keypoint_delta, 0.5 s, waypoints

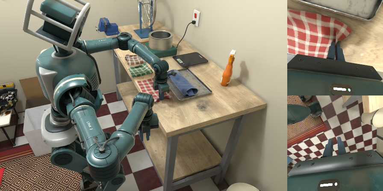R -3 724 636, 0 100 0, 99 0 17, 16. L 92 752 958, 4 100 7, 35 5 -94, 4. Base. Camera 1647, -1 61 79, 100 1 0

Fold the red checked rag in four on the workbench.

R500500500 L497488510503500494506502485 B500500500
